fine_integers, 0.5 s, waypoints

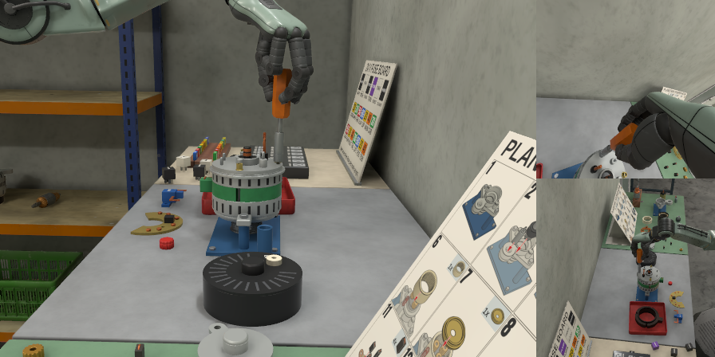R 651 -205 255, 1 0 -100, 32 -95 0, 20, tips 18 37 148, 31 77 150, 8 75 149, -14 51 68. Base. Camera 238 -950 323, 45 86 -25, 89 -46 2
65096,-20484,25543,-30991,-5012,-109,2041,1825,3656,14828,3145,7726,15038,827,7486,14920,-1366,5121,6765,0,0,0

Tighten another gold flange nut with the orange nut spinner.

65163,-20486,25677,-31404,-1961,-22,2855,1801,3123,14845,3159,8206,15048,849,7989,14948,-1365,5042,6857,10,0,2
